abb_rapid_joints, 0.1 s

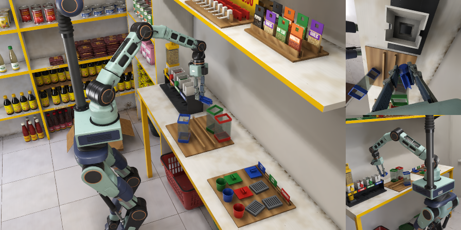R joints -34 47 -20 76 3 65 74, 574 158 149, -3 -23 -97, 83 54 -15, 30. Torso joints 370. Base. Camera 46 -1568 1226, 17 81 -56, 97 -23 -3
MoveAbsJ [-34.3,46.6,-20.5,76.4,3.2,65.0,73.8], vmax, fine, tool0;
g_MoveTo 30.3;
Set_torso [369.6];
Set_base [0.0,0.0,0.0];

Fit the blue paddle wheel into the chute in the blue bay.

MoveAbsJ [-36.0,41.3,-19.2,81.7,0.5,62.1,67.7], vmax, fine, tool0;
g_MoveTo 22.6;
